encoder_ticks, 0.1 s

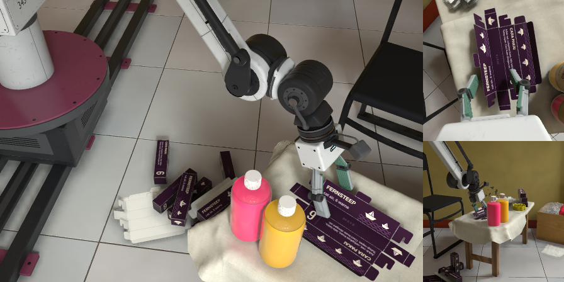R joints 25 80 137 -2 65 10, 863 -404 344, 37 -21 -91, -56 -83 -3, 74. Torso joints 17. Camera 699 -933 1028, -11 68 -72, 99 15 -1
2336,2954,3608,2023,2787,2157,74,17

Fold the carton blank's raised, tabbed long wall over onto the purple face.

2346,2959,3616,2030,2786,2139,76,17
